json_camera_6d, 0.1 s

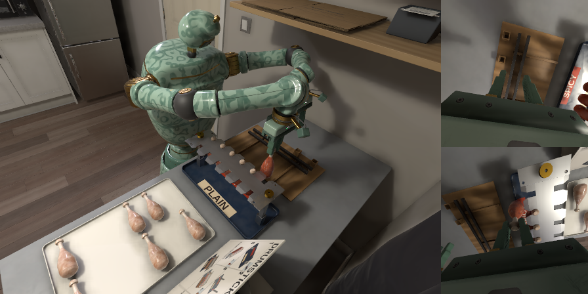R 176 7 733, -6 73 68, -76 41 -51, 21. L 333 -93 947, 11 85 52, -76 41 -51, 36. Base. Camera 754, 6 -73 -68
{"right": {"position": [0.176, 0.007, 0.733], "rotation": [0.646, 0.548, -0.531, -0.761, 0.408, -0.505], "gripper": 0.021}, "left": {"position": [0.333, -0.093, 0.947], "rotation": [0.642, 0.337, -0.689, -0.759, 0.409, -0.506], "gripper": 0.036}, "base": [0.000, 0.000, 0.000]}

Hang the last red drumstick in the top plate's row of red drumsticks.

{"right": {"position": [0.182, 0.050, 0.748], "rotation": [0.647, 0.545, -0.533, -0.760, 0.408, -0.505], "gripper": 0.017}, "left": {"position": [0.333, -0.094, 0.947], "rotation": [0.642, 0.337, -0.689, -0.759, 0.409, -0.507], "gripper": 0.036}, "base": [0.000, 0.000, 0.000]}
